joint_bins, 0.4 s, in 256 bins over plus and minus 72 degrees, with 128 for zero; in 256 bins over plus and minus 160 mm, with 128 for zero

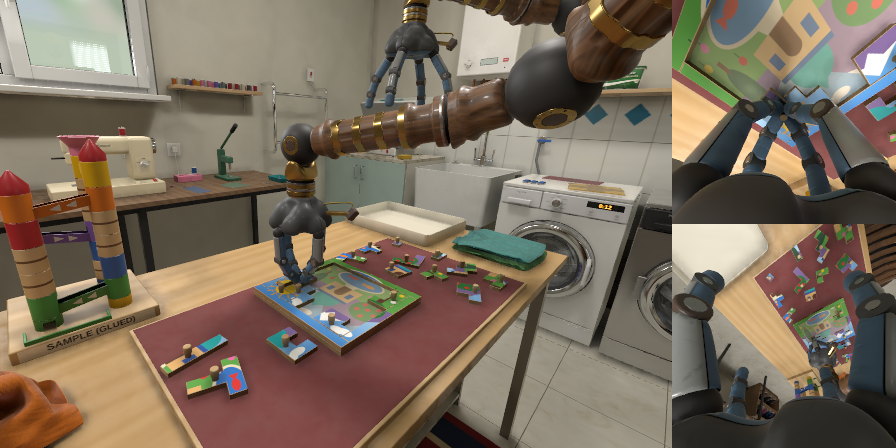R joints 68 87 -83 110 90 -98 -48, 600 -399 440, 0 0 -100, 0 100 0, 195, tips 0 -110 179, 109 0 179, 0 109 179, -109 0 179. L joints -62 57 89 67 -59 -79 -21, 680 -58 60, 0 0 -100, -97 23 0, 7, tips 0 13 178, 14 0 179, 0 -14 179, -13 0 179. Torso joints 480. Camera 261 460 388, 51 -80 -30, -84 -54 3

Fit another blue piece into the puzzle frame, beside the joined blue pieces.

128 128 128 128 128 128 128 255 128 128 128 128 128 128 128 128 128 128 128 128 129 127 128 126 129 129 129 0 128 128 128 128 128 128 128 128 128 128 128 128 128
